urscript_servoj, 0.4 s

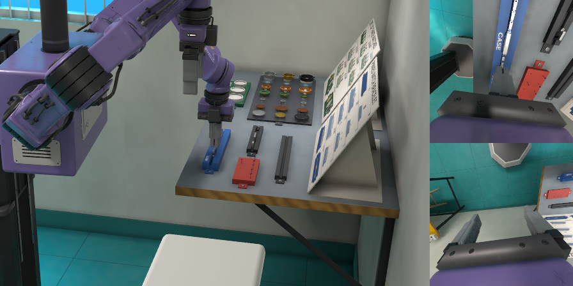R joints 138 46 83 103 76 141 -173, 387 -173 391, 0 0 -100, 0 100 0, 94. L joints 147 50 17 126 -56 -64 -29, 406 276 58, 0 0 -100, 100 -7 0, 2. Torso joints 714. Base. Camera 530 -1562 868, -6 91 -40, 100 8 3
servoj([2.4112, 0.8066, 1.4546, 1.7974, 1.3184, 2.4529, -3.0116]) # right
rq_move(0) # right
servoj([2.5598, 0.8796, 0.3047, 2.1937, -0.9712, -1.1139, -0.5062]) # left
rq_move(249) # left
set_torso([0.714])
set_base([0.000, 0.000, 0.0000])

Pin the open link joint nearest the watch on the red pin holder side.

servoj([2.5372, 0.8741, 0.3045, 2.1895, -0.9911, -1.0937, -0.5051]) # left
rq_move(217) # left
set_base([0.000, 0.000, -0.0003])
